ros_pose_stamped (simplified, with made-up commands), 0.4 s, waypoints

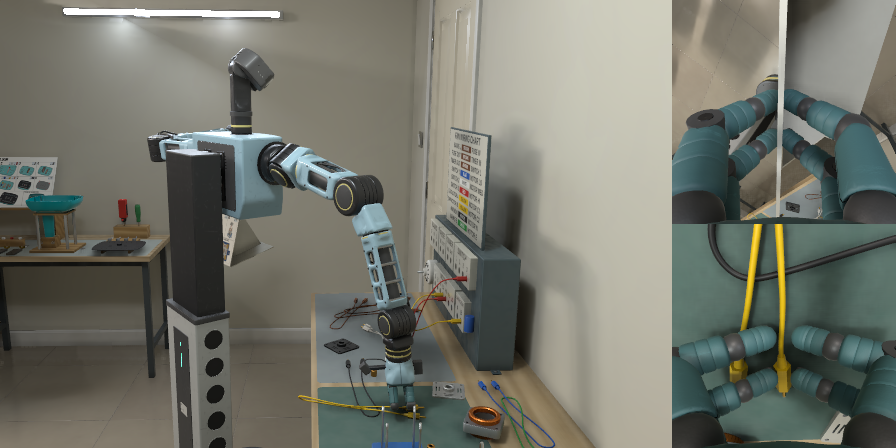R 100 -657 -2, 6 -5 -100, 61 80 0, 9, tips 19 -13 109, 19 13 109, -19 13 109, -19 -12 109. L 247 518 360, -25 0 -97, 97 0 -25, 0, tips 19 4 129, 19 -9 129, -19 -9 130, -19 3 129. Base. Camera -796 -1581 713, 59 78 -21, 80 -60 1
right_pose: {position: {x: 0.1004, y: -0.6565, z: -0.0022}, orientation: {x: 0.319, y: 0.947, z: -0.012, w: 0.037}}
right_gripper: {position: 0.0091}
right_thumb: {thumb_x: 0.0186, thumb_y: -0.0125, thumb_z: 0.1089}
right_index: {index_x: 0.0186, index_y: 0.0127, index_z: 0.1089}
right_middle: {middle_x: -0.0186, middle_y: 0.0127, middle_z: 0.1092}
right_ring: {ring_x: -0.0186, ring_y: -0.0125, ring_z: 0.1092}
left_pose: {position: {x: 0.2466, y: 0.5181, z: 0.3604}, orientation: {x: -0.703, y: -0.700, z: 0.091, w: 0.089}}
left_gripper: {position: 0.0000}
left_thumb: {thumb_x: 0.0190, thumb_y: 0.0039, thumb_z: 0.1288}
left_index: {index_x: 0.0186, index_y: -0.0086, index_z: 0.1290}
left_middle: {middle_x: -0.0186, middle_y: -0.0094, middle_z: 0.1296}
left_ring: {ring_x: -0.0186, ring_y: 0.0027, ring_z: 0.1295}
base: {forward: 0.0000, left: 0.0000, turn_left: 0.000}

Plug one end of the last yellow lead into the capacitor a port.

right_pose: {position: {x: 0.0998, y: -0.6561, z: -0.0055}, orientation: {x: 0.319, y: 0.947, z: -0.012, w: 0.037}}
right_gripper: {position: 0.0146}
right_thumb: {thumb_x: 0.0186, thumb_y: -0.0157, thumb_z: 0.1088}
right_index: {index_x: 0.0186, index_y: 0.0153, index_z: 0.1088}
right_middle: {middle_x: -0.0186, middle_y: 0.0153, middle_z: 0.1091}
right_ring: {ring_x: -0.0186, ring_y: -0.0150, ring_z: 0.1091}
left_pose: {position: {x: 0.2466, y: 0.5180, z: 0.3612}, orientation: {x: -0.703, y: -0.700, z: 0.090, w: 0.090}}
left_thumb: {thumb_x: 0.0186, thumb_y: -0.0139, thumb_z: 0.1180}
left_index: {index_x: 0.0176, index_y: 0.0235, index_z: 0.1050}
left_middle: {middle_x: -0.0196, middle_y: 0.0286, middle_z: 0.0976}
left_ring: {ring_x: -0.0196, ring_y: -0.0313, ring_z: 0.1015}
